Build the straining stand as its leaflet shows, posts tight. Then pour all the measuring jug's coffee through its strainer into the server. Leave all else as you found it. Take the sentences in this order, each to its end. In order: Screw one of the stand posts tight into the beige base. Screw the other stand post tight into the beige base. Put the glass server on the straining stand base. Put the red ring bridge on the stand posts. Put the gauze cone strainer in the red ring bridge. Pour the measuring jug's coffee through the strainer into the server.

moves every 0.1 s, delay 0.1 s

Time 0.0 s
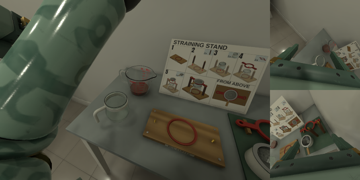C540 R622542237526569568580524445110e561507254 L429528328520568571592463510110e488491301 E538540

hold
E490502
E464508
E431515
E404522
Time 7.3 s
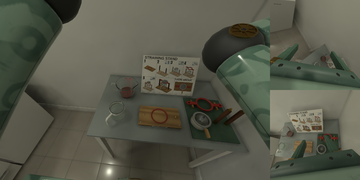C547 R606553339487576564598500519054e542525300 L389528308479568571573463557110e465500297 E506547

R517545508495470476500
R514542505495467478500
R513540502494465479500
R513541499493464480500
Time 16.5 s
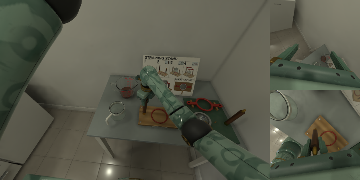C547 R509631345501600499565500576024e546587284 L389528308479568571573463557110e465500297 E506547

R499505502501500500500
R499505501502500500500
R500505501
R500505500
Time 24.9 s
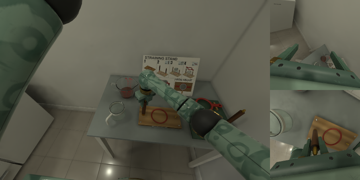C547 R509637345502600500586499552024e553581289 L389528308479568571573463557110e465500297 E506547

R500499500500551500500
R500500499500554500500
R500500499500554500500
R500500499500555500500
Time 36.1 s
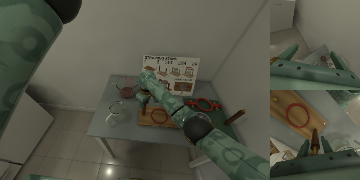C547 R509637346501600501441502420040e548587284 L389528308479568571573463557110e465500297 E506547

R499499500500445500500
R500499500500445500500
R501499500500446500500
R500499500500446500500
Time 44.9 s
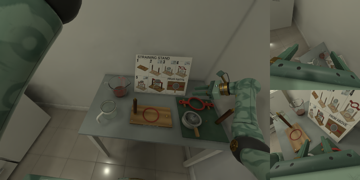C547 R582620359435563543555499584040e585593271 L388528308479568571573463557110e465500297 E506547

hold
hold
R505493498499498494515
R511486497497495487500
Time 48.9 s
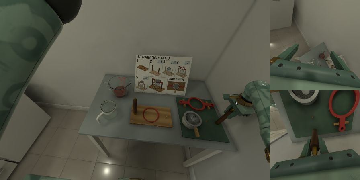C547 R630641331501600499503501600024e603585265 L389528308479568571573463557110e465500297 E506547

hold
hold
R499485500
R497471501500497500500
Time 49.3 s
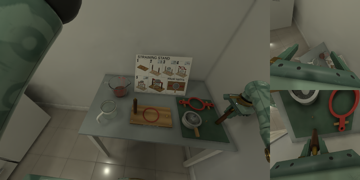C547 R630641331501600499503501600024e603585265 L389528308479568571573463557110e465500297 E506547

R488469506500486500500
R476476514499473500500
R465486522499462500500
R458492527500455500500
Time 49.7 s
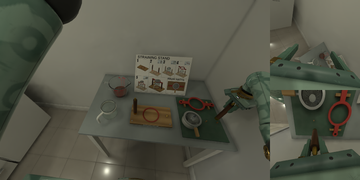C547 R626631334501600499484501599024e602584267 L388528308479568571573463557110e465500297 E506547

R455495528500451501500
R456496527500451501500
R457496526501451500500
R458497524501452500500
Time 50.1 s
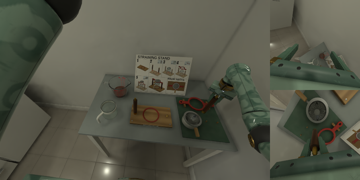C547 R606628347501600499420501560024e595582275 L389528308479568570573463557110e465500297 E506547

R459497522500451500500
R459497521500450501500
R462497518501451501500
R465498515501452501500
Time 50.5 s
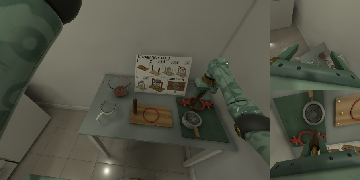C547 R589627356501600499400501494024e586578283 L389528308479568570573463557110e465500297 E506547

R468498512501451500500
R470499510501450500500
R472499508501451500500
R473499506500452500500
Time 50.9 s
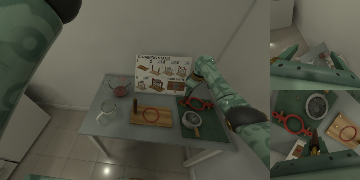C547 R577627360501600499422500437024e580575288 L389528308479568570573463557110e465500297 E506547

R474500504500451500500
R474500504501450501500
R476501502501451501500
R478500500501451500500
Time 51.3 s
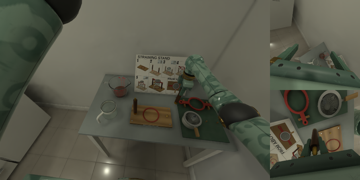C547 R565627362500600499490499400024e574574291 L389528308479568570573463557110e465500297 E506547

R480500498501451500500
R482501497500452500500
R483501495500451501500
R484501492500451500500
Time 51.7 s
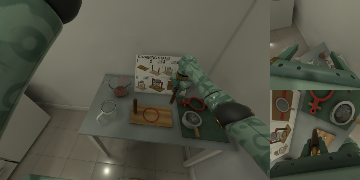C547 R557628362501600499556499417024e571574291 L389528308479568570573463557110e465500297 E506547

R485501488501451500500
R487502485501452501500
R491502481500451501500
R493502477500450500500
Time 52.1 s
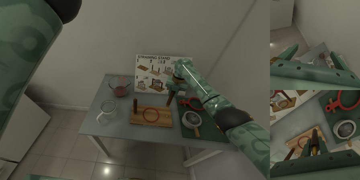C547 R551629357500600499596499474024e572578288 L389528308479568570573463557110e465500297 E506547

R496503475500451500500
R497503474500452500500
R498503475500455501500
R498503478500460500500
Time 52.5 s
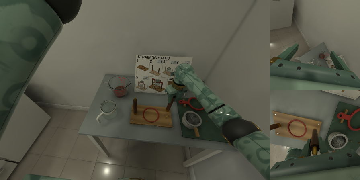C547 R549630346501600499591499542024e578584282 L388528308479568570573463557110e465500297 E506547

R499502485500472500500
R499500491500484500500
R500499496499493500500
hold
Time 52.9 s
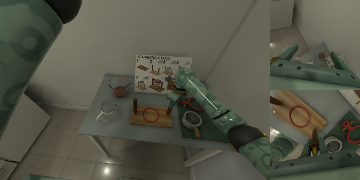C547 R549631341501600499570500572024e583587278 L388528308479568571573463557110e465500297 E506547

hold
hold
hold
R500501500
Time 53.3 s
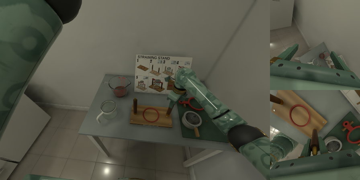C547 R549631341501600499569500572024e583587278 L389528308479568571573463557110e465500297 E506547

R500503501501500499500
R500505501
R500505501
R500505501
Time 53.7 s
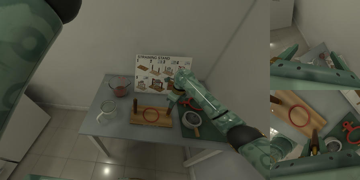C547 R549633341502600499569499572024e582587278 L389528308479568571573463557110e465500297 E506547

R500505501501500499500
R501505500
R501505499
R501505500
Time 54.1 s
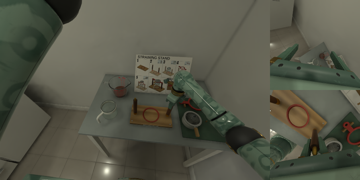C547 R549635341503600500569498572024e581588278 L389528308479568571573463557110e465500297 E506547

R500505500
R500505499
R500505499
R500505500
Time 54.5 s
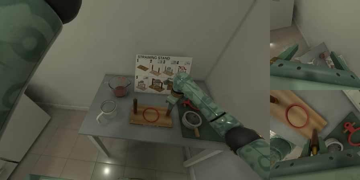C547 R549638341503600500569498572024e581589277 L389528308479568570573463557110e465500297 E506547

R500499499
hold
hold
hold
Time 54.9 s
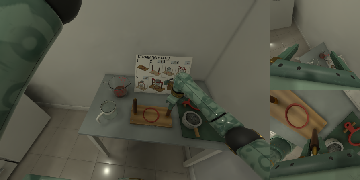C547 R549638341502600500569499572024e581589277 L389528308479568570573463557110e465500297 E506547

hold
hold
R499499499500514500500
R499499499500530500500
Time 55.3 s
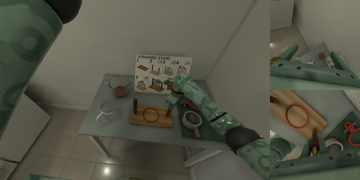C547 R549638341502600500570499571024e581589277 L389528308479568570573463557110e465500297 E506547

R499499499501544500500
R499499499501552500500
R499499499501555499500
R500499500501556499500e494505498
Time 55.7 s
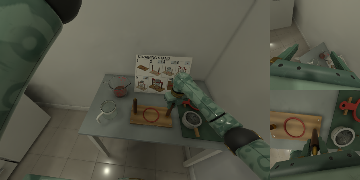C547 R549638341502600499599498514024e580589277 L389528308479568570573463557110e465500297 E506547

R500500499501556499500
R501500499501555499500
R501500499501556499500
R501500499501556499500
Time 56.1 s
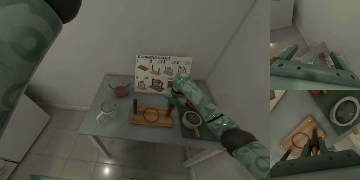C547 R549638341502600499585498447024e579591276 L389528308479568570573463557110e465500297 E506547

R501500499501556499500
R501500499501556499500e492506497
R502500498501557499500
R502500498501557499500
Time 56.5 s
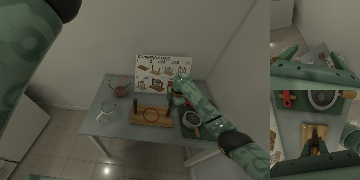C547 R548638342502600500512499401024e576592275 L389528308479568570573463557110e465500297 E506547

R502500497501556499500
R502500497501555499500
R502501497500556499500
R502501496501556499500e489507495
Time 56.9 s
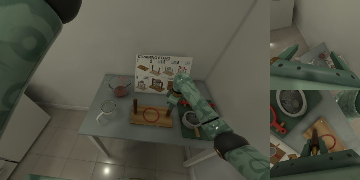C547 R549638342502600500437501423024e573594274 L389528308479568570573463557110e465500297 E506547

R502501496501556499500e487508494
R501501495501555499500
R501501495501556499500
R501502495501556499500
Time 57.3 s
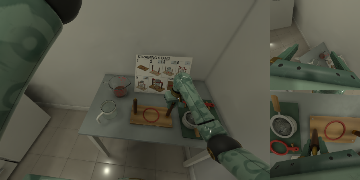C547 R549638342502600500400502492024e568596273 L389528308479568570573463557110e465500297 E506547

R501502495500555499500
R500502495500556499500
R500502494500556499500
R500503494500555499500
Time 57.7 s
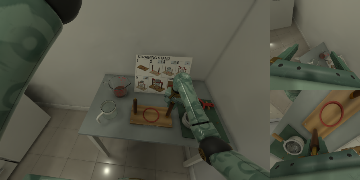C547 R549637342502600500425501566024e562598272 L389528308479568570573463557110e465500297 E506547

R499503494500548499500
R499503495500539500500
R499503495500522500500
R499503495500508500500
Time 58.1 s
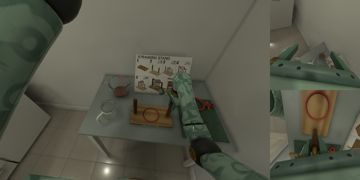C547 R549637342502600501475500597024e553599272 L389528308479568570573463557110e465500297 E506547

hold
hold
R500499499500500500500
hold
